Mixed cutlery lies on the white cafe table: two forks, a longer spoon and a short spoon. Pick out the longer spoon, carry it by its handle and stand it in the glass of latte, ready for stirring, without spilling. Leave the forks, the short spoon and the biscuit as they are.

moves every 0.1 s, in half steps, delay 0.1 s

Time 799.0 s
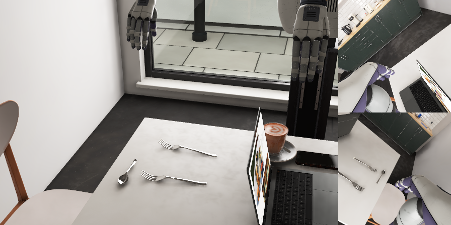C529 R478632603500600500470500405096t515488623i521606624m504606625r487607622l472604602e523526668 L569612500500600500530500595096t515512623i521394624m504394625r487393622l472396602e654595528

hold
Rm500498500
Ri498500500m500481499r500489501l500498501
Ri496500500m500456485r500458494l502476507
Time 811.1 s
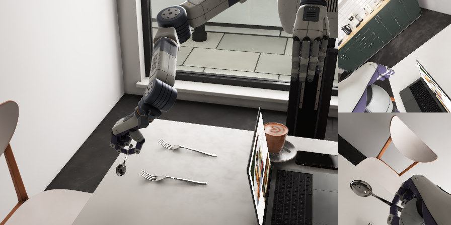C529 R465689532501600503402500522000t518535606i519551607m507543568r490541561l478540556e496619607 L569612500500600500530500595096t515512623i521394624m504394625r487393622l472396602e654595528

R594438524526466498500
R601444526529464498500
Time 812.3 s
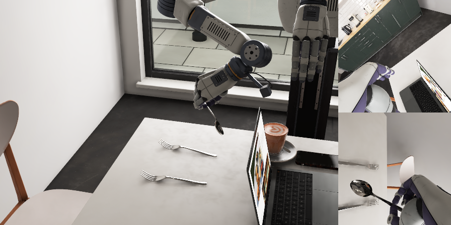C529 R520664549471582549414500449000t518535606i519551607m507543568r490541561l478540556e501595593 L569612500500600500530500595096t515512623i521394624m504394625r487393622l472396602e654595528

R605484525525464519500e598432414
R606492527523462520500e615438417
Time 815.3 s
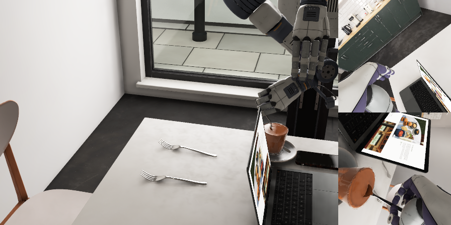C529 R560675558433560543446500416000t517536607i519551608m507543568r490541561l478540556e546588563 L569612500500600500530500595096t515512623i521394624m504394625r487393622l472396602e654595528

R505518496
R505520496
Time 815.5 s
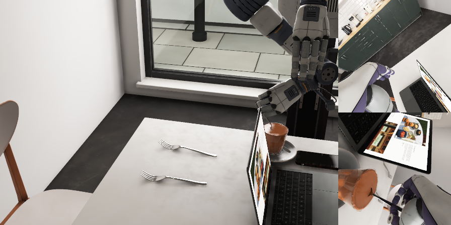C529 R561677558433560543446500416000t517536607i519551608m507543568r490541561l478540556e547590563 L569612500500600500530500595096t515512623i521394624m504394625r487393622l472396602e654595528

R505522496e502526499
R505524496e496532501 Le502500499
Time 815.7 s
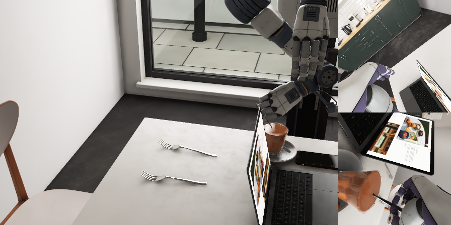C529 R561679557433560543446500416000t517536607i519551608m507543568r490541561l478540556e548591562 L569612500500600500530500595096t515512623i521394624m504394625r487393622l472396602e654595528

R503524498e494536502
R505522496e494530502
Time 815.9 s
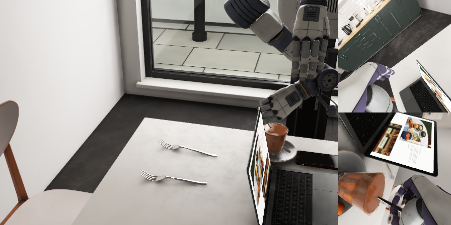C529 R562682557433560543446500416000t517536607i519551608m507543568r490541561l478540556e548595562 L569612500500600500530500595096t515512623i521394624m504394625r487393622l472396602e654595528

R504520499
R503518498
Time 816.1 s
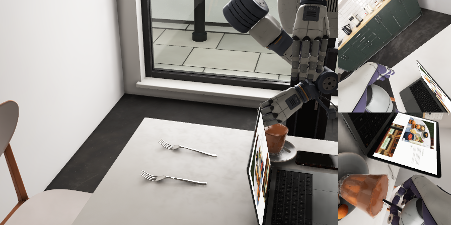C529 R562684557433560543446500416000t517536607i519551608m507543568r490541561l478540556e547598563 L569612500500600500530500595096t515512623i521394624m504394625r487393622l472396602e654595528

R502510499
hold
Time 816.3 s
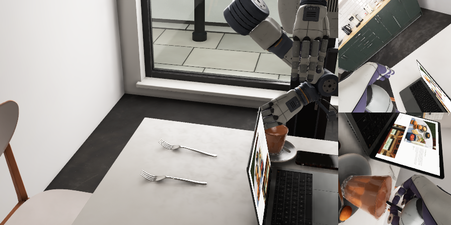C529 R562686557433560543446500416000t517536607i519551608m507543568r490541561l478540556e548600563 L569612500500600500530500595096t515512623i521394624m504394625r487393622l472396602e654595528

hold
hold
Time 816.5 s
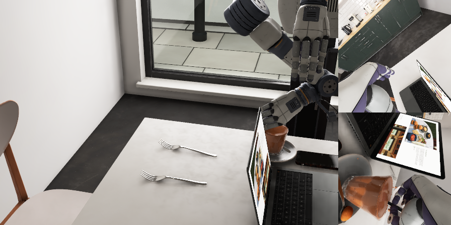C529 R562686557433560543446500416000t517536607i519551608m507543568r490541561l478540556e548600563 L569612500500600500530500595096t515512623i521394624m504394625r487393622l472396602e654595528

hold
Rt501503498
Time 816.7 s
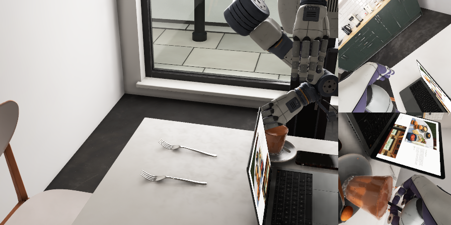C529 R562686557433560543446500416000t517536607i519551608m507543568r490541561l478540556e548600563 L569612500500600500530500595096t515512623i521394624m504394625r487393622l472396602e654595528

Rt500501499i500499499
Rt500499500i500501500
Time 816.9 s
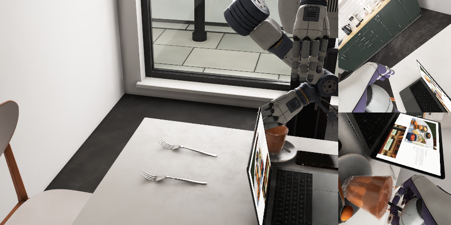C529 R562686557433560543446500416000t517536607i519551608m507543568r490541561l478540556e548600563 L569612500500600500530500595096t515512623i521394624m504394625r487393622l472396602e654595528

Rt500497500i500503500
Rt500495501i499505500
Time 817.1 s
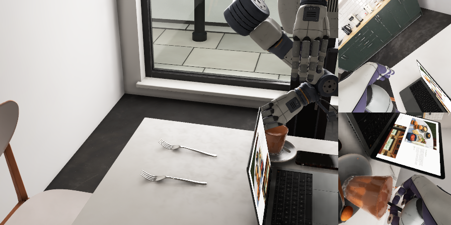C529 R562686557433560543446500416000t517535607i519552607m507543568r490541561l478540556e548600563 L569612500500600500530500595096t515512623i521394624m504394625r487393622l472396602e654595528

Rt500490501i498513500m500500502r500500502l500500502
Rt500495500i498511500m500499503r500499503l501499502
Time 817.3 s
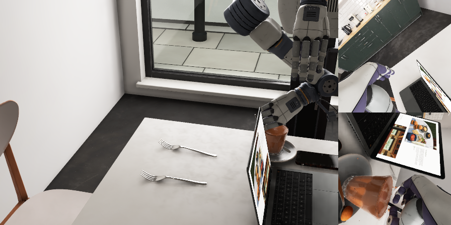C529 R562686557433560543446500416002t517532607i519555607m507544568r490541561l478540556e548600563 L569612500500600500530500595096t515512623i521394624m504394625r487393622l472396602e654595528

Rt500499499m500499503l501499503
Ri500502500m500500504r500500502l500500502
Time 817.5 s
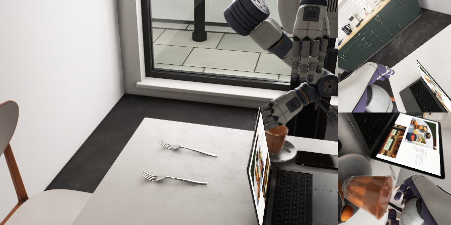C529 R562686557433560543446500416011t517527607i518564607m507543571r490541563l479539557e548600563 L569612500500600500530500595096t515512623i521394624m504394625r487393622l472396602e654595528

R503494498r500500502l500500502
R509488495
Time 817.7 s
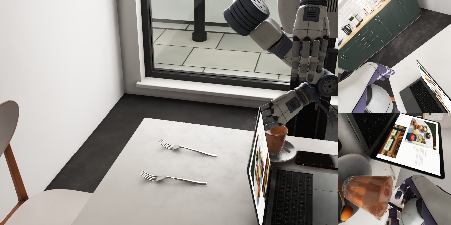C529 R562686557433560543446500416010t517529606i518565608m507543573r490541565l479539559e548600563 L569612500500600500530500595096t515512623i521394624m504394625r487393622l472396602e654595528

R517478489502500499500e500498500
R525468483e500498500
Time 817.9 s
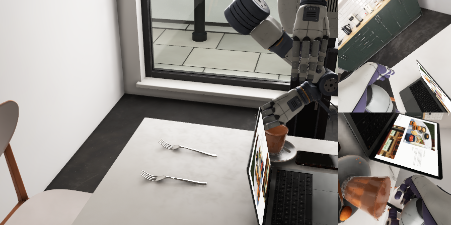C529 R564684556433560543446500416010t517529606i518565608m507543574r491540566l479539560e548599562 L569612500500600500530500595096t515512623i521394624m504394625r487393622l472396602e654595528

R530454480e502490499
R536442478
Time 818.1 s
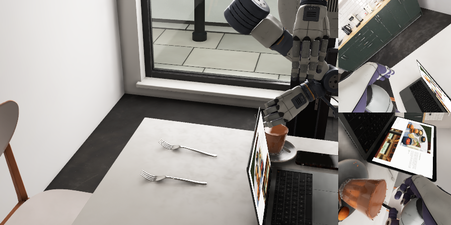C529 R566681554433560543446501416010t517529606i518565608m507543574r491540566l479539560e548599562 L569612500500600500530500595096t515512623i521394624m504394625r487393622l472396602e654595528

R536434478e524456495 Le500500500
R534434479e526444495
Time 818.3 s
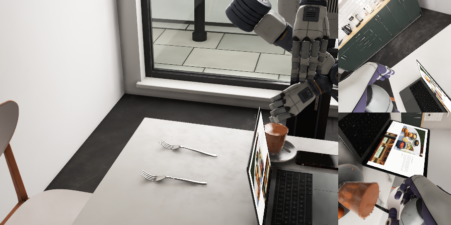C529 R570674552433561543446501416010t517529606i518565608m507543574r491540566l479539560e549597562 L569613500500600500530500595096t515512623i521394624m504394625r487393622l472396602e654595528

R528438481e530444497
R522446486e520452500
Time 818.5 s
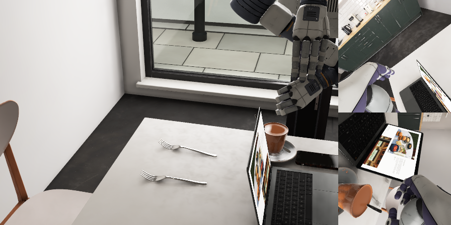C529 R574666549433561543446500416010t517529606i518565608m507543574r491540566l479539560e553588561 L569612500500600500530500595096t515512623i521394624m504394625r487393622l472396602e654595528

R515458491e516466501
R510470493e511472501
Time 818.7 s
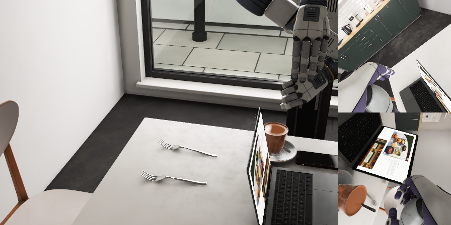C529 R576662548433561543446500416010t517529606i518565608m507543574r491540566l479539560e554586561 L569612500500600500530500595096t515512623i521394624m504394625r487393622l472396602e654595528

R505484496
hold
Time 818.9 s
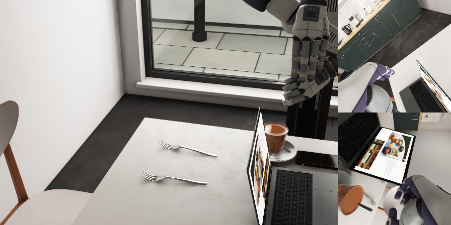C529 R576660548433561543446500416010t517529606i518565608m507543574r491540566l479539560e555583562 L569613500500600500530500595096t515512623i521394624m504394625r487393622l472396602e654595528

hold
hold
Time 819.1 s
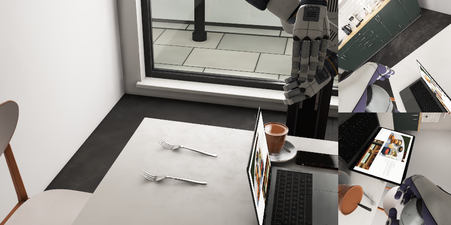C529 R577659548433561543446501416010t517529606i518565608m507543574r491540566l479539560e555582562 L569612500500600500530500595096t515512623i521394624m504394625r487393622l472396602e654595528

hold
hold
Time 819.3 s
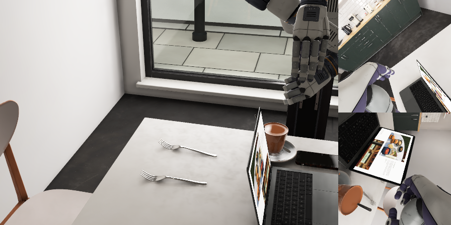C529 R576659548433560543446501416010t517529606i518565608m507543574r491540566l479539560e555582562 L569612500500600500530500595096t515512623i521394624m504394625r487393622l472396602e654595528

hold
hold
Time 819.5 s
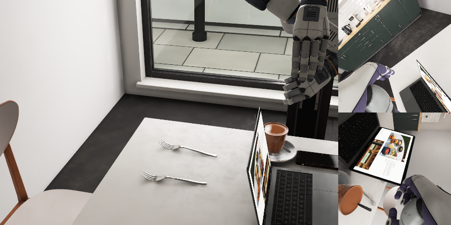C529 R576659548433560543446501416010t517529606i518565608m507543574r491540566l479539560e555582562 L569612500500600500530500595096t515512623i521394624m504394625r487393622l472396602e654595528

hold
hold
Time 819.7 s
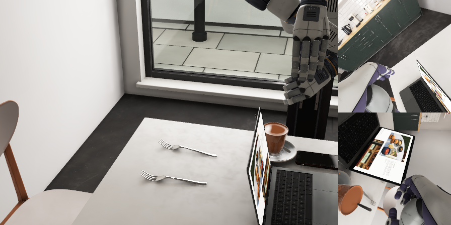C529 R576659548433560543446501416010t517529606i518565608m507543574r491540566l479539560e555582562 L569612500500600500530500595096t515512623i521394624m504394625r487393622l472396602e654595528

hold
hold
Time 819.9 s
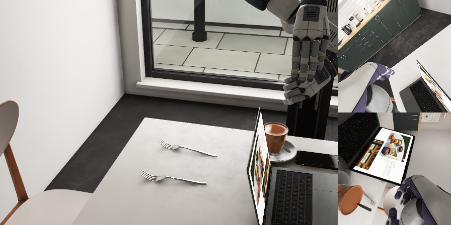C529 R576659548433560543446501416010t517529606i518565608m507543574r491540566l479539560e555582562 L569612500500600500530500595096t515512623i521394624m504394625r487393622l472396602e654595528

hold
hold
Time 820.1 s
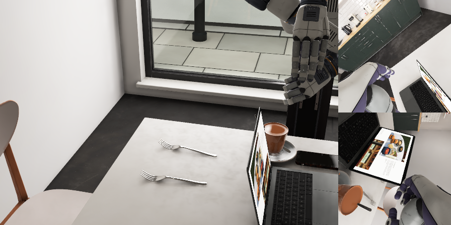C529 R576659548433560543446501416010t517529606i518565608m507543574r491540566l479539560e555582562 L569612500500600500530500595096t515512623i521394624m504394625r487393622l472396602e654595528

hold
hold
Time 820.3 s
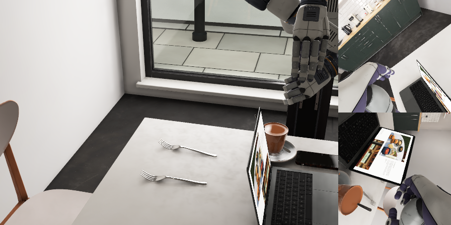C529 R576659548433560543446501416010t517529606i518565608m507543574r491540566l479539560e555582562 L569612500500600500530500595096t515512623i521394624m504394625r487393622l472396602e654595528

done
